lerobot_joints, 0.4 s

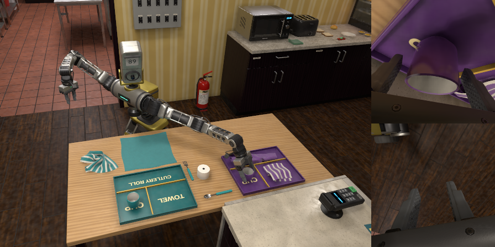R joints 147 55 -120 115 -55 96 -47, 345 -241 183, 0 0 -100, 99 16 0, 40. L joints 117 113 -79 42 47 -74 16, 1 891 45, -2 52 -85, -100 -5 0, 88. Torso joints 289. Base. Camera 1103 1322 1178, -63 -51 -58, -65 76 4
{"right_j1.pos": 147.5, "right_j2.pos": 55.2, "right_j3.pos": -120.3, "right_j4.pos": 114.6, "right_j5.pos": -55.1, "right_j6.pos": 95.6, "right_j7.pos": -46.7, "right_grip.pos": 36, "left_j1.pos": 117.1, "left_j2.pos": 113.1, "left_j3.pos": -78.8, "left_j4.pos": 41.6, "left_j5.pos": 46.6, "left_j6.pos": -74.1, "left_j7.pos": 15.7, "left_grip.pos": 80, "t1.pos": 288.7, "forward.pos": 0.0, "left.pos": 0.0, "turn_left.pos": 0.0}

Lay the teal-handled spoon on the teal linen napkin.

{"right_j1.pos": 147.5, "right_j2.pos": 55.3, "right_j3.pos": -120.3, "right_j4.pos": 114.6, "right_j5.pos": -55.1, "right_j6.pos": 95.6, "right_j7.pos": -46.7, "right_grip.pos": 36, "left_j1.pos": 115.6, "left_j2.pos": 115.4, "left_j3.pos": -76.3, "left_j4.pos": 48.1, "left_j5.pos": 46.0, "left_j6.pos": -78.3, "left_j7.pos": 17.9, "left_grip.pos": 80, "t1.pos": 288.7, "forward.pos": 0.1, "left.pos": 0.0, "turn_left.pos": 0.0}
